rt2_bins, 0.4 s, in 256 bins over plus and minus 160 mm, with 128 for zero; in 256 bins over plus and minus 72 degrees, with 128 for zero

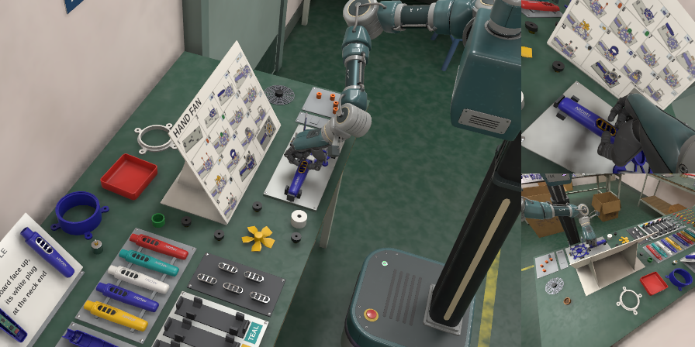R 426 80 788, 0 0 -100, 100 -1 0, 10, tips 18 29 106, 18 65 108, 6 44 74, -10 40 66, -22 39 60. Base. Camera 197 1239 1963, 20 -67 -72, -94 -34 5

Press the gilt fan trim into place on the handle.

0 128 128 127 128 128 128 241 128 131 128 129 124 128 128 128 128 128 128 128 128 128 128 128 128 128
